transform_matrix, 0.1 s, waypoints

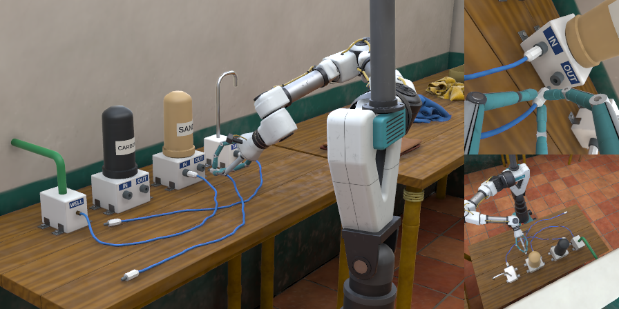R 605 -259 59, 78 -10 -61, 20 -90 40, 13, tips 0 -14 198, 9 5 198, -13 7 198. Camera -509 1386 758, 51 -80 -31, -84 -54 0
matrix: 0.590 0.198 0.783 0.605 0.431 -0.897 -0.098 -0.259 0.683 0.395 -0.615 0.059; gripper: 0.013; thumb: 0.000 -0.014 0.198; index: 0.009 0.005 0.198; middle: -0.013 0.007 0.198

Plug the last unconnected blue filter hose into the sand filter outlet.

matrix: 0.590 0.198 0.783 0.620 0.430 -0.897 -0.098 -0.261 0.683 0.394 -0.615 0.059; gripper: 0.000; thumb: -0.001 0.000 0.193; index: 0.003 0.001 0.196; middle: 0.004 -0.011 0.189
